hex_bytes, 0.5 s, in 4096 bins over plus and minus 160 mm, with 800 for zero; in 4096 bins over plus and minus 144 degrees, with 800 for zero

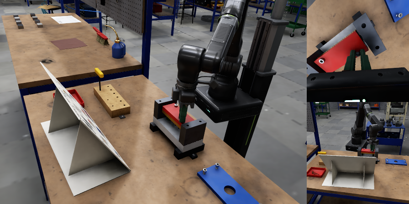R 134 486 723, 0 100 0, 0 0 -100, 12. Base. Camera 624, 3 51 86, 100 -6 0

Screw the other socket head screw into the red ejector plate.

8018028047FD7FEB92F05800800800
